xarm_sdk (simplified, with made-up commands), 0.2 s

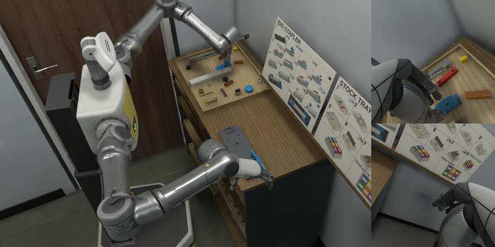R 532 -420 254, 0 0 -100, 100 -1 0, 104, tips 9 -10 133, 25 112 135, 7 113 135, -11 113 131. L 589 490 92, 0 0 -100, 29 -96 0, 15, tips 16 -35 135, 26 -66 135, 6 -66 135, -11 -43 71. Base. Camera 392 -1213 1428, -3 69 -72, 99 -9 -13
right.set_servo_cartesian([532.1, -420.1, 254.1, -180.0, 0.0, 89.6])
right.set_gripper_position(850)
right.move_thumb(8.8, -10.0, 133.1)
right.move_index(24.9, 112.3, 134.9)
right.move_middle(6.5, 112.7, 135.3)
right.move_ring(-11.4, 113.1, 131.3)
left.set_servo_cartesian([589.0, 490.3, 92.1, -179.9, 0.2, 17.1])
left.set_gripper_position(124)
left.move_thumb(15.9, -34.7, 134.6)
left.move_index(25.8, -65.9, 135.2)
left.move_middle(6.5, -66.2, 135.2)
left.move_ring(-10.6, -43.1, 71.1)
base.move(0.0, 0.0, 0.0)

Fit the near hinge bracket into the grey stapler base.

right.set_servo_cartesian([532.2, -420.0, 254.1, -180.0, 0.0, 89.6])
left.set_servo_cartesian([591.5, 496.8, 88.9, -179.9, 0.2, 17.1])
left.set_gripper_position(122)
left.move_thumb(16.0, -34.7, 134.6)
left.move_index(25.8, -65.6, 135.2)
base.move(-0.1, 0.1, 0.0)
